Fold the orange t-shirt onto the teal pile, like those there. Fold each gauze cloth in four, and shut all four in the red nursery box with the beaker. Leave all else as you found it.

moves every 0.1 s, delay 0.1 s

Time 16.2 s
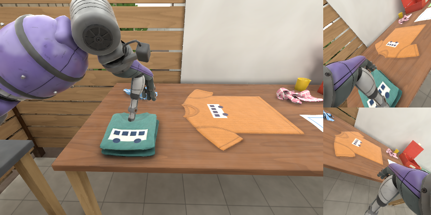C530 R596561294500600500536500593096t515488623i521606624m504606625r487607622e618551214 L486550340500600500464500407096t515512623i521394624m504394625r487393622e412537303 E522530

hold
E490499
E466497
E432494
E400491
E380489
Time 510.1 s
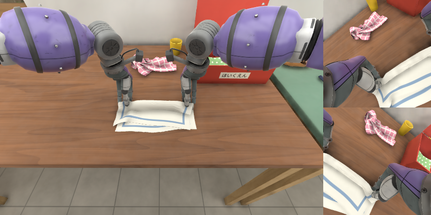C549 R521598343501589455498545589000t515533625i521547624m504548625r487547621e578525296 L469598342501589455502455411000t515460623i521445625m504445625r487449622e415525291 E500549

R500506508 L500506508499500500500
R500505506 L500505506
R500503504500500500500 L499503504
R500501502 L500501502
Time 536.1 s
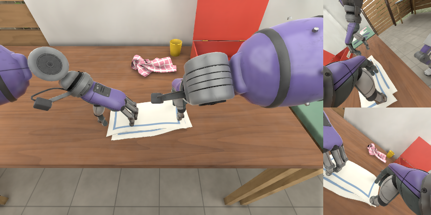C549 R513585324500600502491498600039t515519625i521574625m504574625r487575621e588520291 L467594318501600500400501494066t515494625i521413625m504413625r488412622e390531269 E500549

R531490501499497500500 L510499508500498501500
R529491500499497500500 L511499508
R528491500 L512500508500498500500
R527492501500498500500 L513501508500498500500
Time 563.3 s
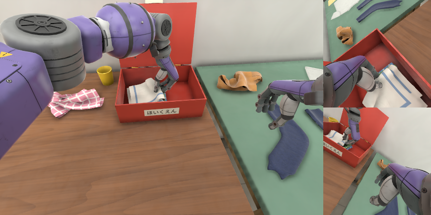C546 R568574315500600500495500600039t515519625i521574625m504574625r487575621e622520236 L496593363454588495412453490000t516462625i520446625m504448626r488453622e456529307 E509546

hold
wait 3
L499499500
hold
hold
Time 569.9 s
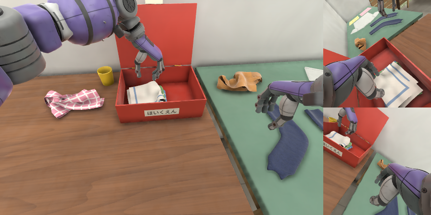C546 R568575315500600500495500600039t515519625i521574625m504574625r487575621e622521236 L485580368476597497404476489040t515481624i521426625m504425626r488425622e438525306 E509546

L497511501
L498511502
L499511502
L501510501
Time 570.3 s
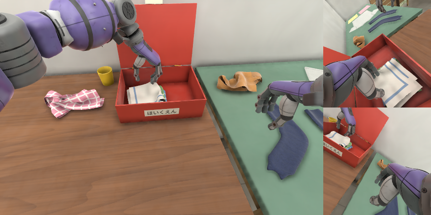C546 R568575315500600500495500600039t515519625i521574625m504574625r487575621e622521236 L484584368476597498404476489040t515481624i521426625m504425626r488425622e437528306 E509546

L503510501
L504509501e504503501
L505509501e506502502
L505508500e505502502
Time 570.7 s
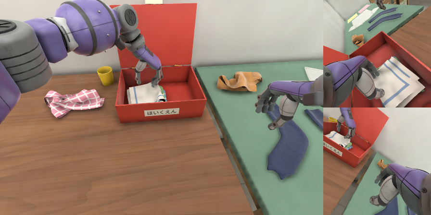C546 R568575315500600500495500600039t515519625i521574625m504574625r487575621e622521236 L484588369476597498404476489040t515481624i521426625m504425626r488425622e439530306 E509546

L505508500e505502501
L505509500e506504502
L506508501
L505508500
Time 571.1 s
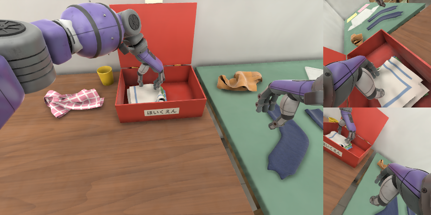C546 R568574315500600501495499600039t515519625i521574625m504574625r487575621e622520236 L486591369476597498404476489040t515481624i521426625m504425626r488425622e441530306 E509546

L504506500
L503507500
L503508501
L502507501
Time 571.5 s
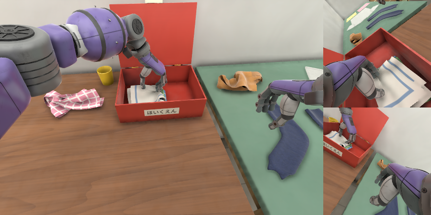C546 R568574315500600500495500600039t515519625i521574625m504574625r487575621e622520236 L488594369476597498404476489040t515481624i521426625m504425625r488425622e443532306 E509546

L502507500
L501507500
L501507500
L501505500
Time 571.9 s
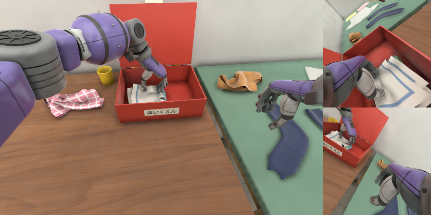C546 R568574315500600500495500600039t515519625i521574625m504574625r487575621e622520236 L489597369476597498404476489040t515481624i521426625m504426625r488425622e444534306 E509546

Lm500499500
L501500500
L501497500499500499500
L501493500m500497501
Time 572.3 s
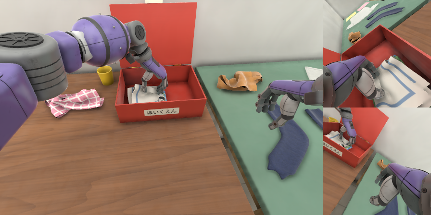C546 R568574315500600500495500600039t515519625i521574625m504574625r487575621e622520236 L489598369476597498404476489039t515481624i521426625m504427625r488425622e444534307 E509546

L500490500500500498500
L500487500501500498500
L500487500501500497500
L500487499500500497500m500501500
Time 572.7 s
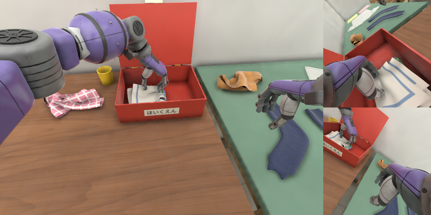C546 R568574315500600500495500600039t515519625i521574625m504574625r487575621e622520236 L490594369478598498403478489041t515481624i521426625m504425625r488425622e443533306 E509546

L500486499500500497500
L499485498500499496500
L499483497500499495500
L499482496501499495500
